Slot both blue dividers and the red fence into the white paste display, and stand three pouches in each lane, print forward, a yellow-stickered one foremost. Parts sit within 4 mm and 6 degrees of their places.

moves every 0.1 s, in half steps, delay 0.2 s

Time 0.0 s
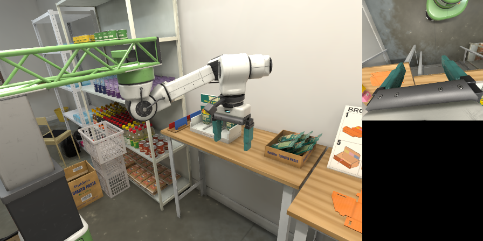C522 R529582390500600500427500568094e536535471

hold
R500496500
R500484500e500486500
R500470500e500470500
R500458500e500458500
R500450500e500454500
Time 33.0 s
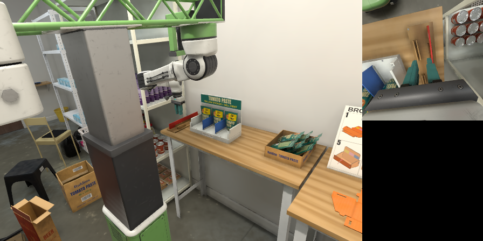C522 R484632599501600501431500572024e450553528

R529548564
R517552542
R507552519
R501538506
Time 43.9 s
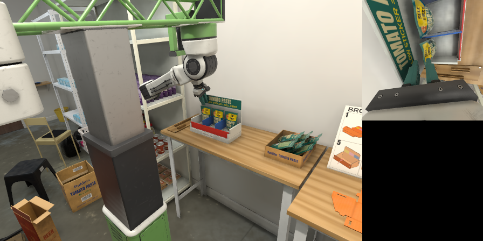C522 R529611587526593525433536435020e449564521

R500508500
R502518500
R504532501
R505542503
R505536503
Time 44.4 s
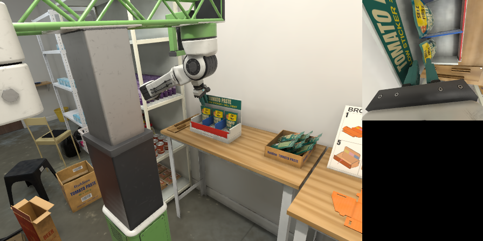C522 R529614587526593525432536435020e450566520

R502524502e504510497
R500512500
hold
R500500500
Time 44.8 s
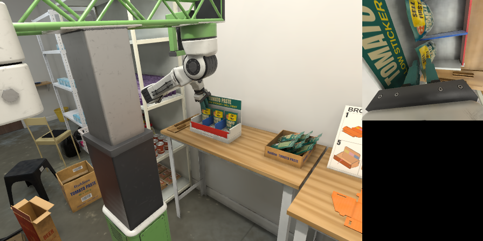C522 R530621588526593525433536435020e451569520

hold
R500498500500500500497
R500498500
hold
R500500500500500500497
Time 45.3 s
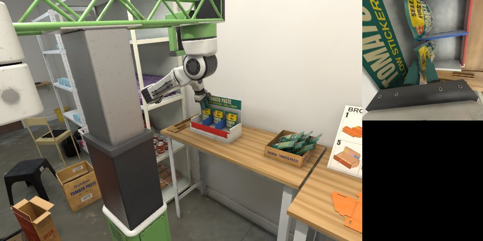C522 R530621588526593525433536435018e451569520

R500500500500500500497
R500500500500500500497
R500500500500500500497
R500498500500500500497
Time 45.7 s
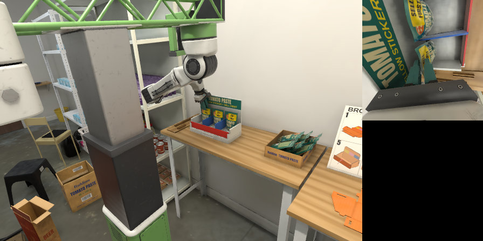C522 R530621588526593525433536435012e451569520

hold
R500500500500500500497
hold
R500500498500500500497
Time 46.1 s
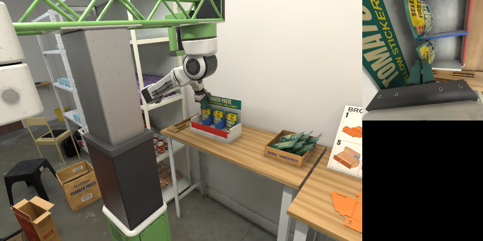C522 R530621588526593525433536435002e451569520

hold
R500498500
R500498500500500500507
R500496500
R497494496
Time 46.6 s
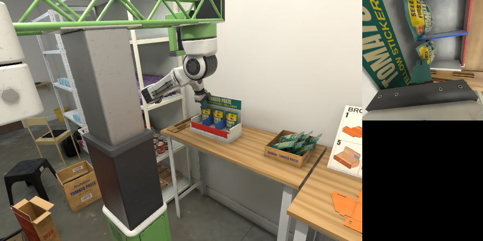C522 R530621588526593525432536435002e451569520

R491492491496500503500
R483490484493500507500
R476490478488500512500e491472509
R469492471484500517500e494466515
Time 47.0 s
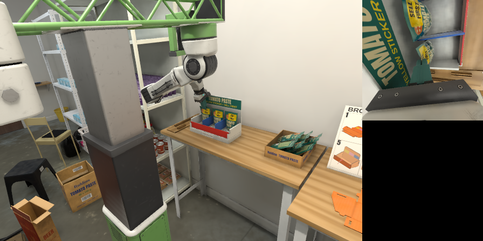C522 R528620586523595522432532435002e450568520

R464494467481500521500e497466517
R464498465479500522500e501470518
R467500469481500519500e503476516
R472502474484500517500e502482512
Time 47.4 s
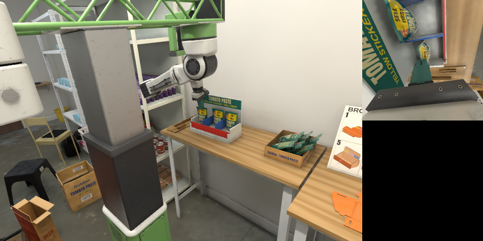C522 R521619579510599510428514432002e449561523

R481504483490500512500e504488510
R490506489493500507500
R495506493
R497506496
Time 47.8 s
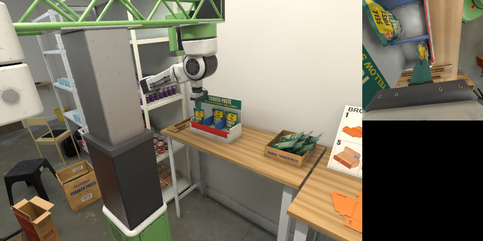C522 R516620575501600501428501431002e450558525

R500504498
R500502500
hold
hold
